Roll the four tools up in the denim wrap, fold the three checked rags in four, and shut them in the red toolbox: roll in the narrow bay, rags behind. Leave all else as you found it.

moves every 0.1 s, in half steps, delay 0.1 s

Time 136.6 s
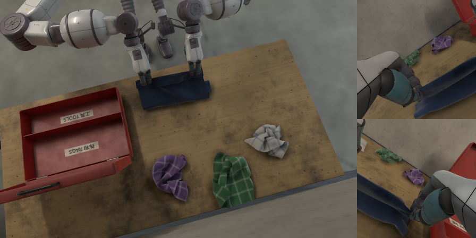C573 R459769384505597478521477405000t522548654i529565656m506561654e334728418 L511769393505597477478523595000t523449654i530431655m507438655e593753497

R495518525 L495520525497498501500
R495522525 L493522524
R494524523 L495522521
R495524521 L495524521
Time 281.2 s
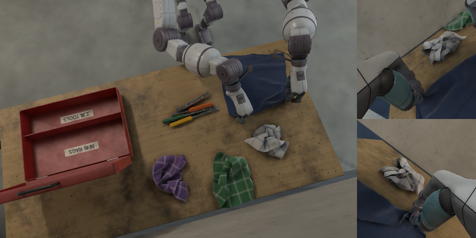C573 R568796345509597478534476409000t521542653i530559654m506557653e478799452 L624796367504597476484524596000t522455653i531439654m508442653e646792508

hold
hold
R501500498
R502500494502500501500 L501502498502500501500
R505502489503500502500 L502504497504500501500
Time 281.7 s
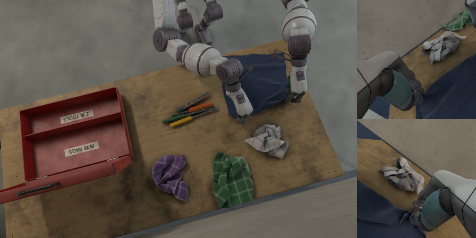C573 R568796345509597477534476409000t521542653i530559654m506557653e478800452 L624796367504597476484524596000t522455653i531439654m508442653e646792508

R509504484506500502500 L503504495507500500500
R509508480508500503500 L503506492509500501500
R510506475509500504500 L504506491509500501500
R510504478508500503500 L503506492507500500500
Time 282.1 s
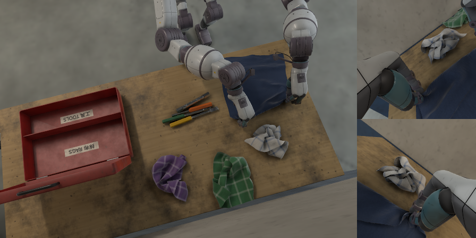C573 R569797342507598482534481408000t521542653i530559654m506557653e481796451 L625797366503598481484519597000t522455653i531439654m508442653e645791506

R510504482508500503500 L505506493507500500500
R506504487
R504504491 L502502497503498502500
R502502497500500500500
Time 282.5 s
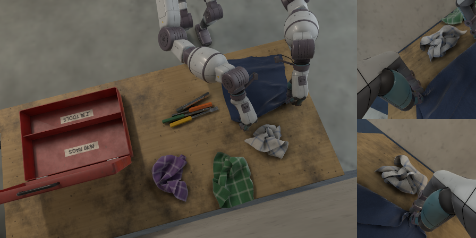C573 R571797339505599486535485407000t521542653i530559654m506557653e486791448 L625798365503599486484515598000t522455653i531439654m508442653e644788503

L501500498500500500500
Le506494502
L500500500
hold
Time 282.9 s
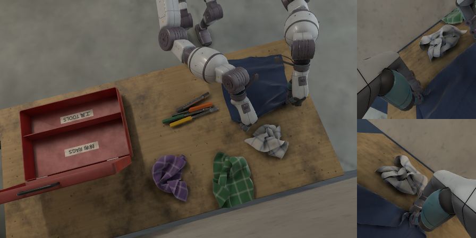C573 R571797338505599487535486407000t521542653i530559654m506557653e486791448 L625798365503599486484514598000t522455653i531439654m508442653e644788503

hold
Ri499481491 Lt504467487m499508496
Rt502522492i499492496m500502499 Lt502478491i498510495m499500498
Rt501502498i500513502m500513501 Lt501499498i499490500m498484501
Rt500488500i501523501m500528503 Lt500514500i499479501m500477501
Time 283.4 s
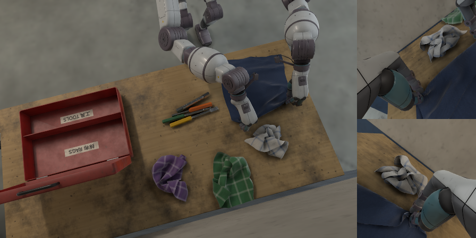C573 R571797338505599486535486407000t521543653i529560654m506558653e486791448 L625798365502599486484514598000t521455653i531439655m506441653e644788503

Rt501484501i501522501m500524502 Lt500518501i499476500m500480501
Rt500484501i500519499m500517500 Lt500517501i500481500m500484501
R500502500t500488501i500508499m500506499 Lt500507500i500492499m500492500
Rt500492501m500502500 Lt500501500i500499500m500496500
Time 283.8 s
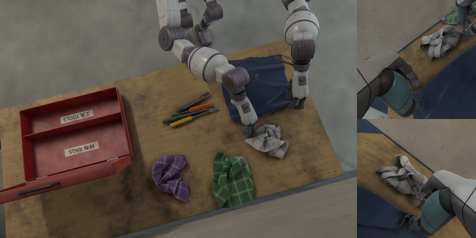C573 R571797338505599486535485407031t521533653i530584655m506584654e486791448 L625798365502599486484514598033t521469653i530415655m506418654e644788503

Rt500493501
hold
R500506500i500499500
Rt501497501
hold
Rt501498501
hold
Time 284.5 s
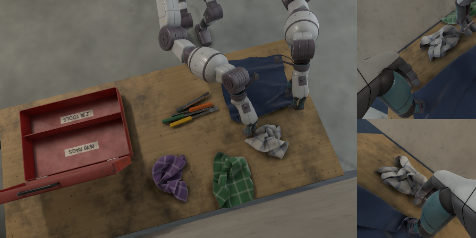C573 R571797338505599487535486407038t521528653i530586654m506586654e486790448 L625798365502599486484514598036t521470653i530414655m506414654e644788503

Rt501498500
R500504500t501499500 L500498500
R500498500 L501492498
R500488500 L501482498
R500474500500500500500t500500501e497484491 L500470500
R497460501t500502500 L499460502
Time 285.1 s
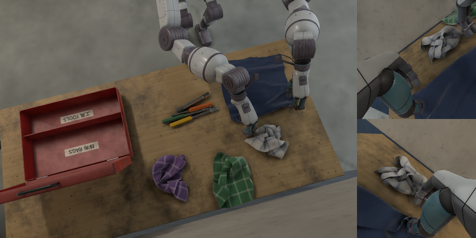C573 R571796338505599487535486407038t522528653i530586654m506586654e486790448 L625796365502599486484514598036t521470653i530414655m506414654e645787502

R492454502 L499454504
R482456505500502500500 L500456507503500499500
R471458507502502501500t499501500 L501460513
R456464511502502501500 L501466520
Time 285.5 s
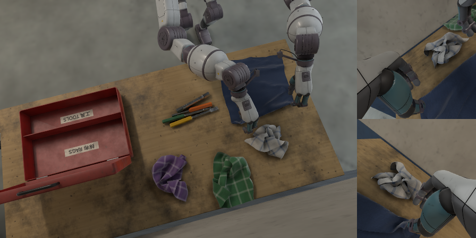C573 R569788339505599487535486407036t522529653i530586654m506586654e485786445 L625788366503599486484514598036t521470653i530414655m506414654e645783501

R442470513503502499500 L502472526502500501500
R434476518503502499500 L501472530
R433476517502504501500 L501474530
R433476517503504502500 L498474530503500499500
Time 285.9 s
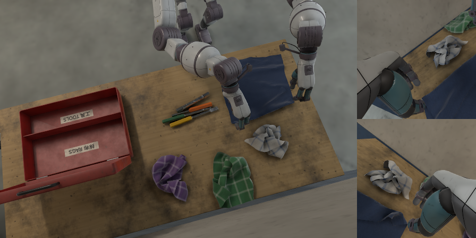C573 R558781341505599488533487407036t521530653i530586654m506586654e478787445 L626781371502599487484513598036t521470653i530414655m506414654e648782502

R431476518 L500476532504500501500
R430476517504502501500 L503476531
R431476518 L501476530
R438476516502504501500 L501478527
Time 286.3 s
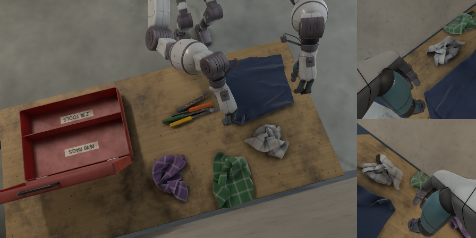C573 R542776346504599489531489406036t521530654i530586654m506586654e466789446 L626775378502599488484512598036t521470653i530414655m506414654e651781505

R448480512502504501500e460496502 L500480524504500501500
R463488508 L502486518
R477494506 L500490510
R491498503 Le508494503
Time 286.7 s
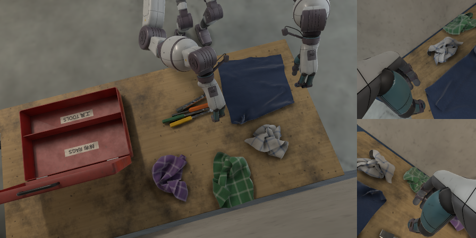C573 R533772348503599489529489405036t521530654i530586654m506586654e459788447 L626772383502599490484510598036t521470653i530414655m506414654e653780506

R497500501502500501500
R500500500
hold
hold
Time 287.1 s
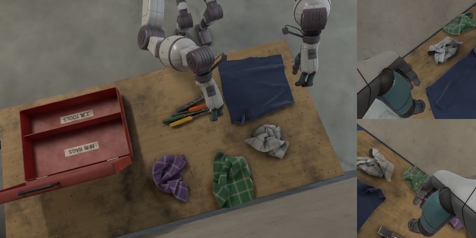C573 R532772348503599490529490405036t521530654i530586654m506586654e459788446 L626772383502600490484510598036t521470653i530414655m506414654e653779506

hold
R497502505500498500500t500502500i500501501 L506500509
R494506513502496501500t500501500i500499501m500499500 L512500518
R487514523504492501500i500499500 L524500536
R480520532506490502500 L535500551502500501500
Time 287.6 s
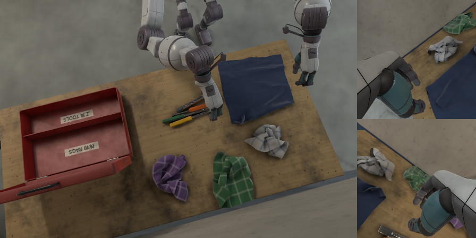C573 R531773349502600491531490405035t521531653i530587655m506586654e458789447 L627772384502600490484510598036t521470653i530414655m506414654e655780507

R472526541508486503500 L547502566
R470528547508484503500 L549500573
R470530550509484501500 L551500577502500501500
R469530549509484501500 L550500576504500501500
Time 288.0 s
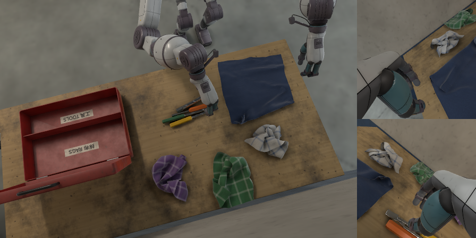C573 R526778357501600495539495408034t521531653i530585654m506585654e452793450 L635772397502600491484510598036t521470653i530414655m506414654e662782518

R471532546508488503500 L547502573
R473536542506492502500 L543500568
R477538537 L536500561
R480538530502498501500 L530500552
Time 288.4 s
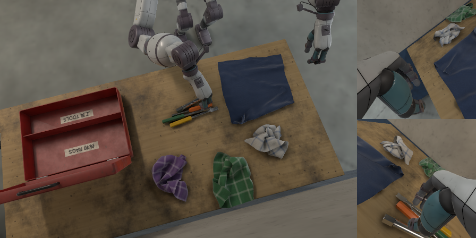C573 R520784367500600499547499412034t521531653i530585654m506585654e444799456 L644772412502600492484508598036t521470653i530414655m506414654e670783532

R486538520 L522502539
R493536510 L517502529502500501500e517492531
R499526504 L510502517
R499516502 L508500510
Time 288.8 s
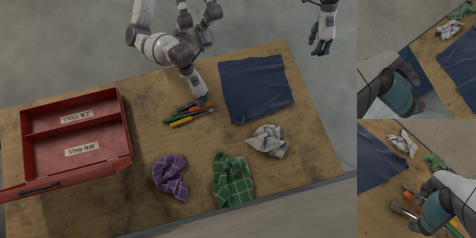C573 R517792372500600500548500412034t521531653i530585654m506585654e439804461 L649772421501600492484508598036t521470653i530414655m506414654e674783541

R500506500 L502500504
hold
hold
hold
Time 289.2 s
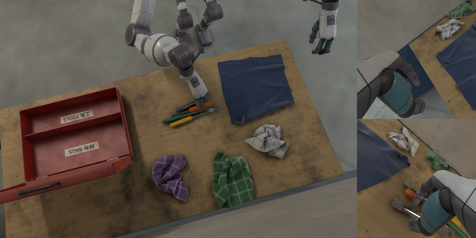C573 R517794372500600500548500412034t521531653i530585654m506585654e439805462 L650772422501600492484508598036t521470653i530414655m506414654e675783542

hold
R500502500
R500506500
R499510502
R499510502
R499512502
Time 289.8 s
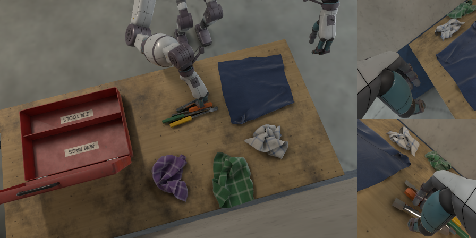C573 R517795372500600500548500412034t521531653i530585654m506585654e439805463 L650772422501600493484508598036t521470653i530414655m506414654e675783542

R500512500500498500500
R500514500
R500498500500500500500
hold
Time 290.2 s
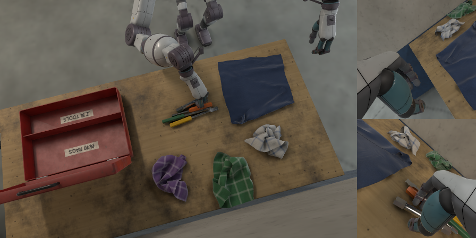C573 R517797372500600499549499413033t521531653i530585654m506583654e438806463 L650771422501600492484508598036t521470653i530414655m506414654e675783542

Rm500502501
R500502500
hold
hold
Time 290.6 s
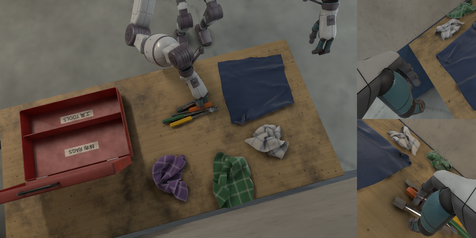C573 R517796372500600499548499412034t521531654i530585654m506585655e438806463 L650772422501600493484508598036t521470653i530414655m506414654e675783542

hold
Rt500504500i500498500m500497500
Rt500506500i500496500m500494500
Ri500496500
Rt500505500i500495500m500494500
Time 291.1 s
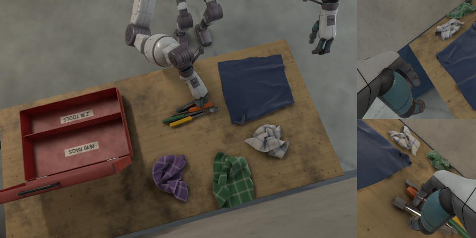C573 R517796372500600500548500412027t521535654i530583654m506581655e438806463 L650772422501600493484508598036t521470653i530414655m506414654e675783542

Rt500505500i500495500m500494500
Rt500505500i500495500m500500499
Rt500505499i500495500
Rt500505500i500495500
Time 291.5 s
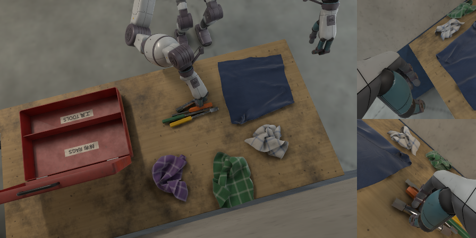C573 R517796372500600500548500412016t522541654i530577655m506578654e438806463 L650772422501600493484508598036t521470653i530414655m506414654e675783542

Rt500505500i500495500
Ri500501500
Rt500505500
R500502500t500505498i500495499m500499500
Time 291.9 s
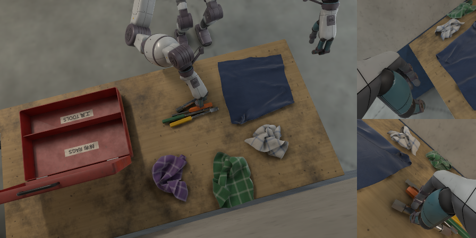C573 R517796372500600500548500412011t522545654i530574655m506580654e438806463 L650772422501600493484508598036t521470653i530414655m506414654e675783542

Rt500505498
R500504500t500504498m500498500
hold
hold
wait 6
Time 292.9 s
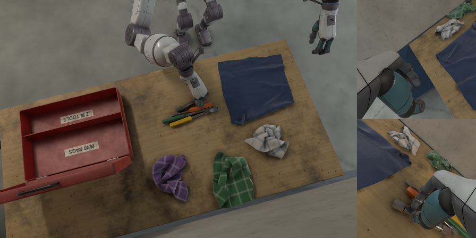C573 R517796372500600499548499412007t521548652i530573655m506578654e438806463 L650772422501600492484508598036t521470653i530414655m506414654e675783542

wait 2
Rt500502500i500497499
R499502502t500501500i500499500
R499500502502500501500t500499500i500501500m500501500
R498500503
Rt500498500i500501500m500502500
R499500502t500498500i500501500m500502500
Rt500496500i500505500m500505500
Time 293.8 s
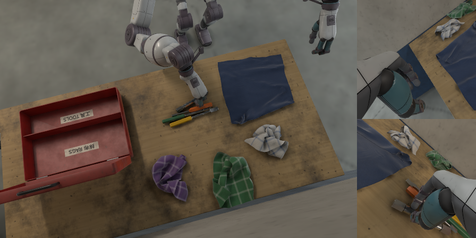C573 R517796373500600500548500412009t521547653i530574655m506579654e438806463 L650772422501600493484508598036t521470653i530414655m506414654e675783542

Rt500490500i500510499m500508500
Rt500489500
Rt500491501i500505500
Rm500500501
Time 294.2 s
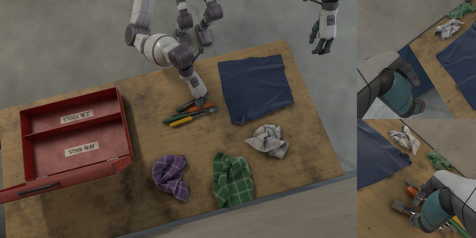C573 R517796373500600500548500412025t521538653i530582654m506586654e438806463 L650772422501600493484508598036t521470653i530414655m506414654e675783542

Rt500497500m500498500
R499504502m500497500
R499508502t500499500m500497500
R499512502
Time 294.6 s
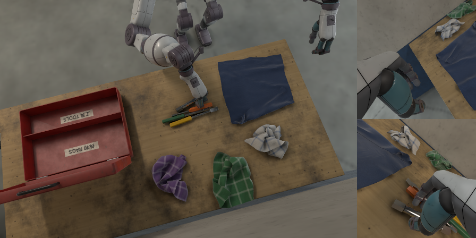C573 R517796373500600500548500412031t521533653i530584655m506585654e438806463 L650772422501600493484508598036t521470653i530414655m506414654e675783542

R500512500
R500500500500500500500
hold
hold
